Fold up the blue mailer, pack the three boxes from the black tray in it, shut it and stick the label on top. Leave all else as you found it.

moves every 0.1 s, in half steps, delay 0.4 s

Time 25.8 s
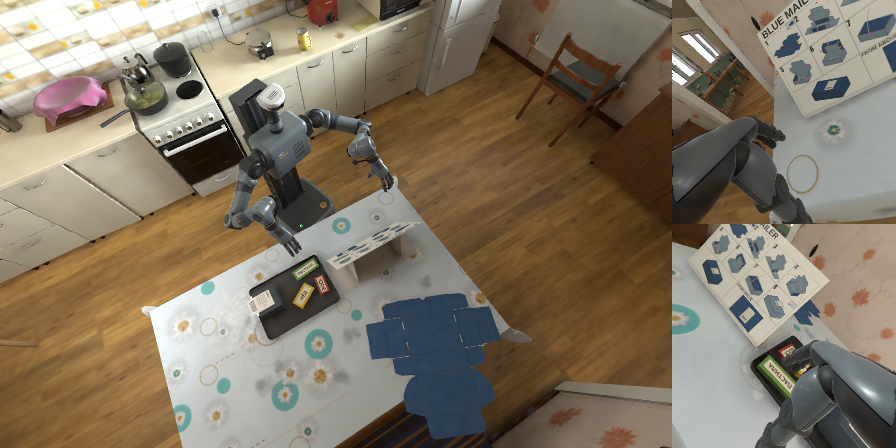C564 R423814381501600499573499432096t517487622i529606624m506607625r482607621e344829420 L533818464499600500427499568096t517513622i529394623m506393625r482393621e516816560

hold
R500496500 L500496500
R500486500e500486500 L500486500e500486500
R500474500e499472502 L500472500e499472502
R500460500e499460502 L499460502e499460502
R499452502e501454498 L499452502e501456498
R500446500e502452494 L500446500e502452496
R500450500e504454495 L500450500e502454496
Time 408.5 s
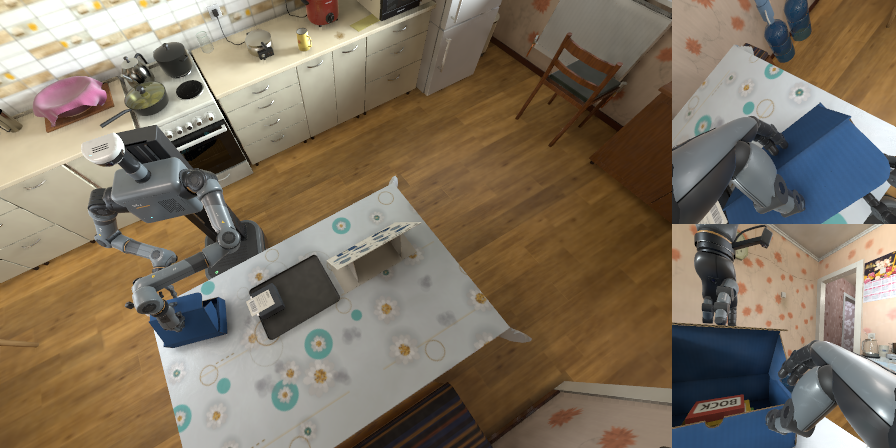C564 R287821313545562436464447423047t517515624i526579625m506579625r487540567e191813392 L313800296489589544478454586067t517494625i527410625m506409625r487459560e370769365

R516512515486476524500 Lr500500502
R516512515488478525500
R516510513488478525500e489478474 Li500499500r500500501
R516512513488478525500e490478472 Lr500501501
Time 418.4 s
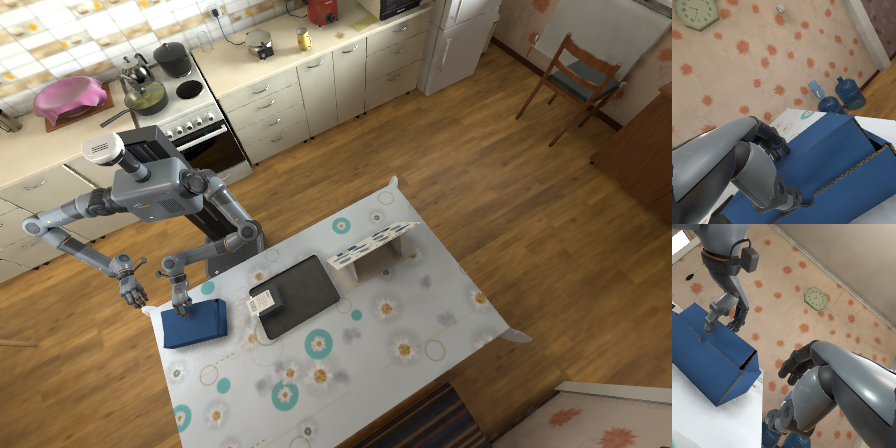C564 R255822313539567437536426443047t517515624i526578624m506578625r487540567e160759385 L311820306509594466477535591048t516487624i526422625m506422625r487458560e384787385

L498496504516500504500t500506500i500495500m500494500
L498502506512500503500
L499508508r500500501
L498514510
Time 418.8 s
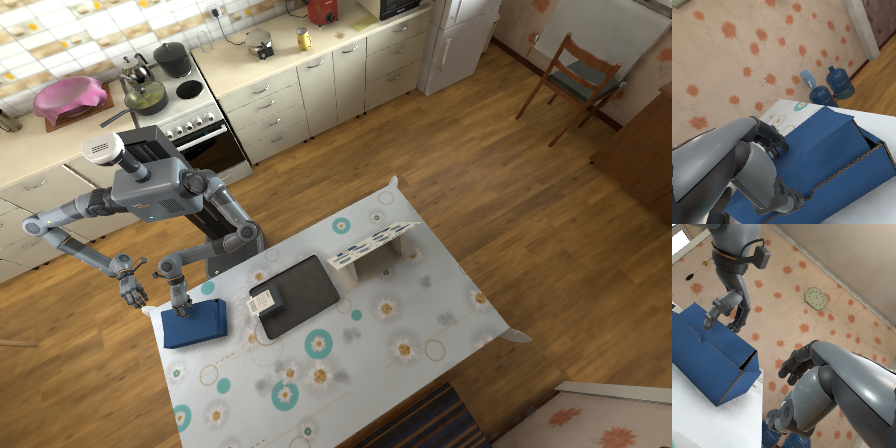C564 R255822313539567437536426443047t517515624i526578624m506578625r487540567e160759385 L311819307506597478476522595058t516490624i527416625m506416625r487459565e383786383

L497522512i500500499
L495524513498500499500
L495522513
L495520513497500501500e504504506
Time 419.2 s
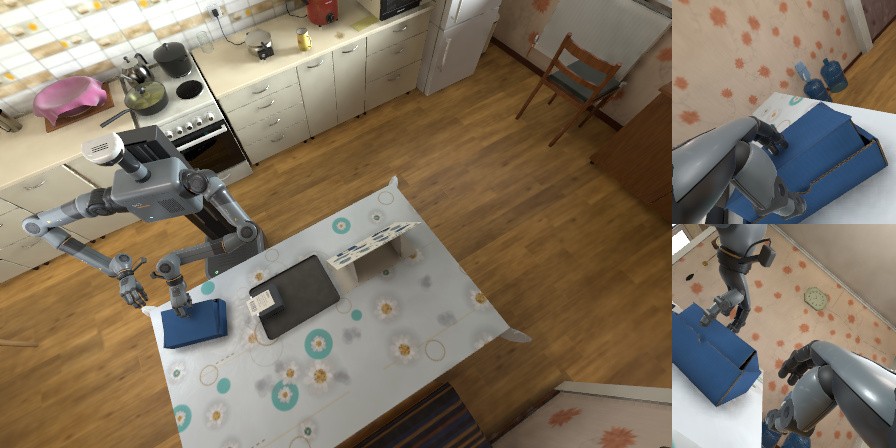C564 R255822313539567437536426443047t517515624i526578624m506578625r487540567e160759385 L310820309504599485476516596069t516496624i527410625m506409624r487460566e383785383

L496520509m500504500
L500518506498500499500
L500518504m500505500
L499518502498500499500m500505500
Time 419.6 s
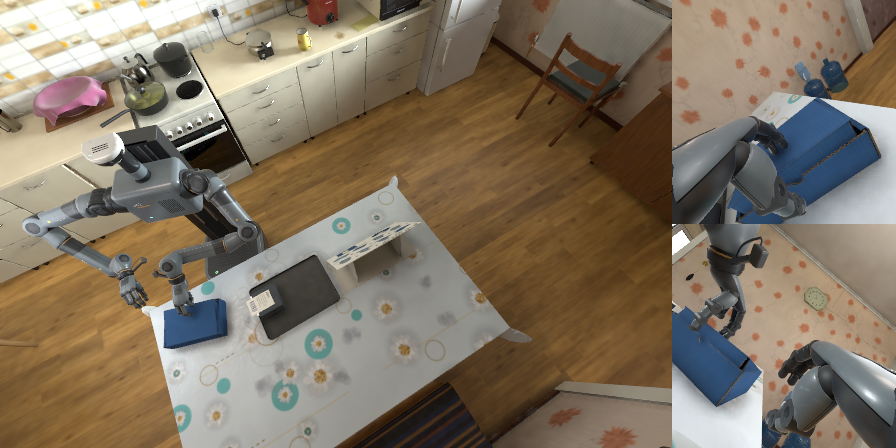C564 R255822313539567437536426443047t517515624i526578624m506578625r487540567e160759385 L309823311504598483476517595071t516496624i527410624m506407624r487460567e383788384

L499516502m500505500
L498514504498500499500m500505500
L498514504
L499510502
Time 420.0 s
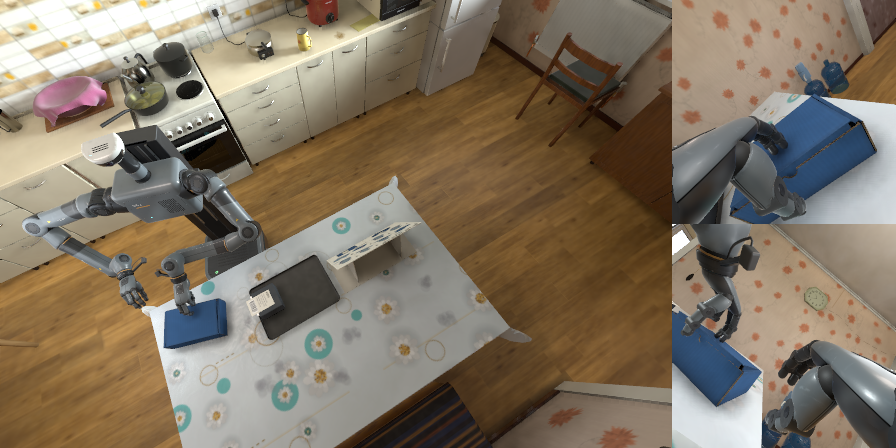C564 R255822313539567437536426443047t517515624i526578624m506578625r487540567e160759385 L309827312505598481476519595070t516496624i527411624m506409624r487460567e383788385

hold
L502504501
hold
Lm500503501
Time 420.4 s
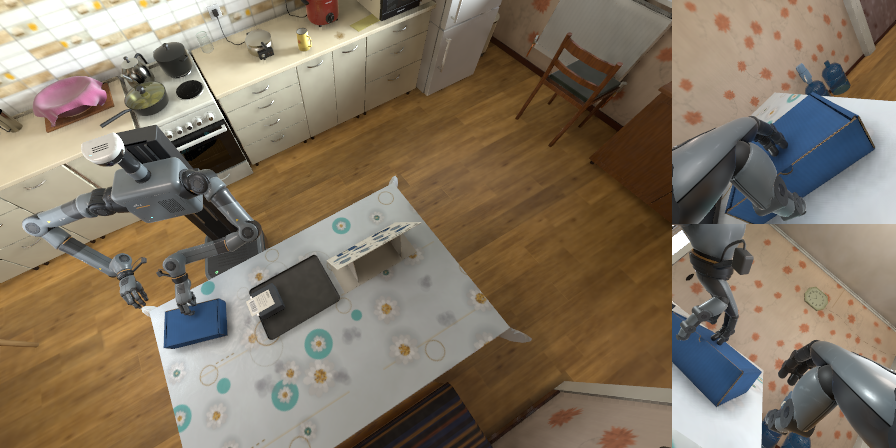C564 R255822313539567437536426443047t517515624i526578624m506578625r487540567e160759385 L309829312506598480476521595069t516496624i527411624m506411624r487460567e383789386

hold
L500504500500500500500
L500504500m500502500
hold
R501500498t500503500i500498500m500497500 L500502500
R502498496503498503500t500505500i500496500m500495500 L500496500m500501500
R503496493506494507500t500505500i500496500m500495500 L502486501
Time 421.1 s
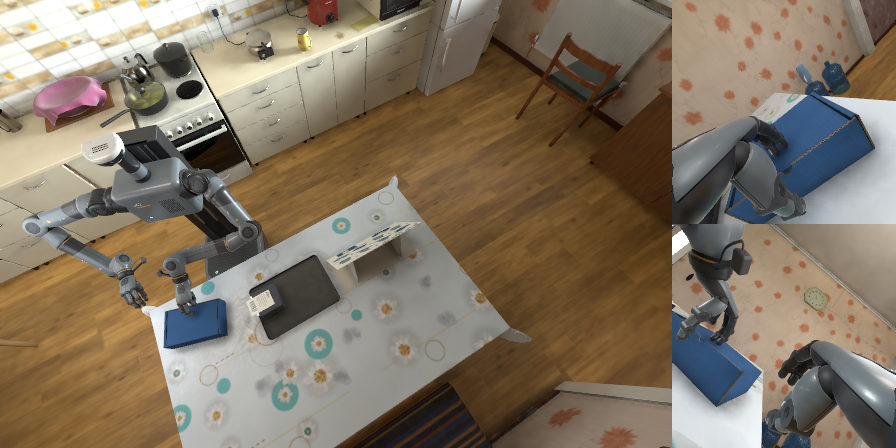C564 R255822313539567437536426443047t517515624i526578624m506578625r487540567e160759385 L309829312506598479476521595068t516496624i527411624m506412625r487460567e383790386

R508494486512488513500t500505500i500496500m500495500 L502470501m500499500
R511492479516482519500t500504500i500496500m500495500 L504458500502502501500t501499500i500505501m500503500
R513490477519480523500t500504500i500496500m500495500 L512462498507510499500t501494500i499510501m500509500e519472497
R512490475520480525500t500504500i500496500m500495500 L523472496510516496500t500490500i499513501m500512500
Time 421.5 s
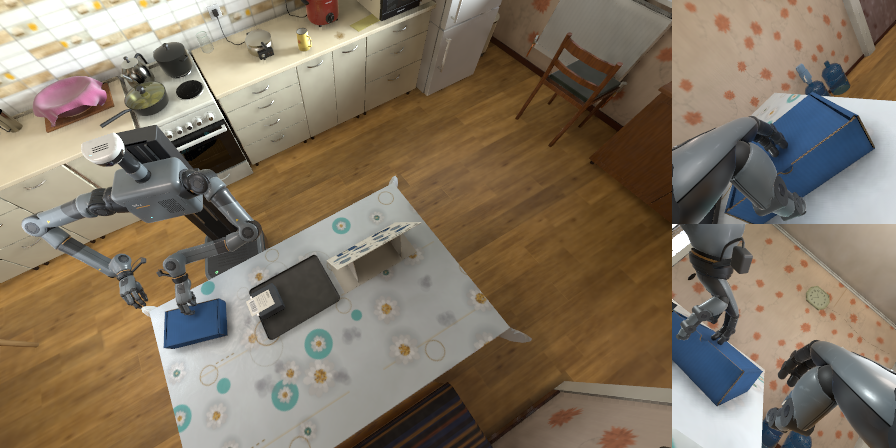C564 R256822313539569439538427442040t517518624i526576624m506575625r487540567e160759385 L309829313506598480476521595068t516496624i527411624m506413625r487460567e383790386

R514488476518480525500t500505500i500496501m500495500 L535484495516522493500t500490500i499511500m500512500
R513488477516480524500t500505500i500496501m500495500 L539492494518526492500t500490500i499511500m500511500
R512492481513482520500t500505500i500495500m500495500 L533494494516524493500t500491500m500506500
R510494485511486515500t500505500i499493500m500495500 L526496495513518494500t500491500m500504500
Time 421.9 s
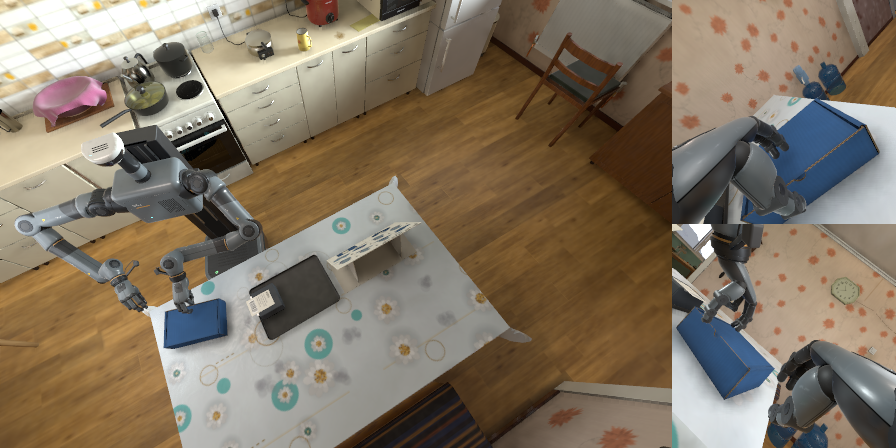C564 R258821309535581453555442440030t517523624i526571624m506569625r487540567e161753382 L311821312505598483481518597059t517493624i527417625m506418625r487460567e385786385

R510494487507488514500t500505500i499493500m500495500 L523498496510516496500t500494499i500505499m500505499r500500499
R510494487507488514500t500505500i499494500m500495500 L523498496510516496500t500499500i500501500m500501500r500499500
R508494486507488514500t500505500i499493500m500495500 L523496496510514496500t500498500r500500501
R508494486506486513500t500505500i499493500m500494500 L523496496510514496500i500498500m500498500r500500501
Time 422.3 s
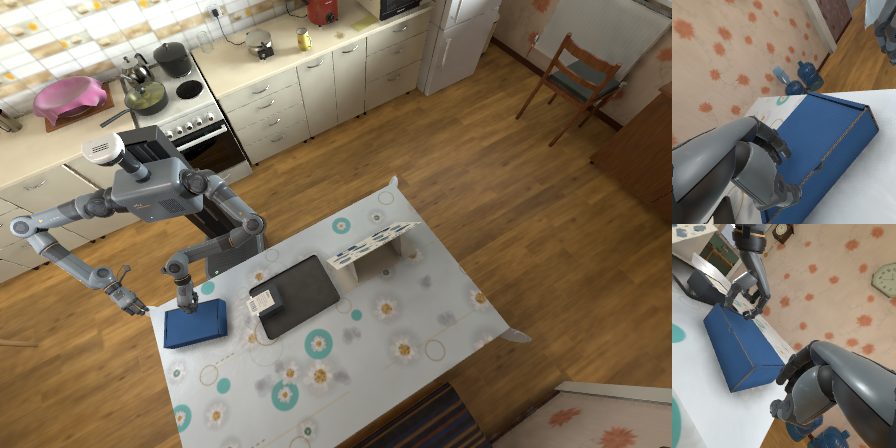C564 R260819305526591467572459443018t517529624i525565625m506563625r487540567e163749377 L318819312509599493499507600034t517481624i526430625m506430625r487460567e392779388

R508494486506486511500t500505500i499493500m500494500 L522498498510514496500
R511494483507486514500t500505500i500495499 L523496496512518496500
R514492476508480518500t500504500m500499500 L532496496516524493500e512466503
R516488470509472521500t500508497i500495498m500496498r500500499 L542496493518528492500e511462500
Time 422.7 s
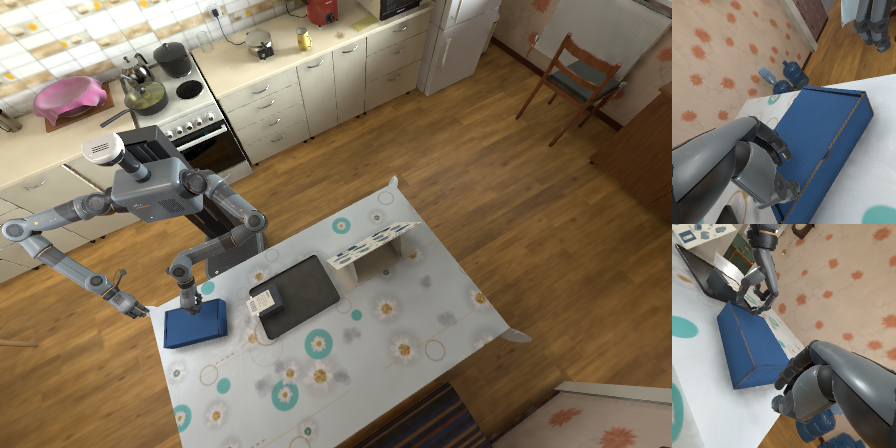C564 R262818302521594474579468448007t517534624i524558625m506557625r487540567e167741370 L323819311511599499509500600029t517477624i525432625m506432625r487459567e395774389

R518488466508468518500t501516494i499492497m500492496r500500497 L544498492520528493500e509466499
R518488466507468514500t503522490i499488495m500489494 L546498493520528493500
R519488464508466512500t502515494i499491496m500494496r500500497 L551498492521528491500
R519488464508466507500t501506498i500495498m500498499r500500497 L556502490521528491500
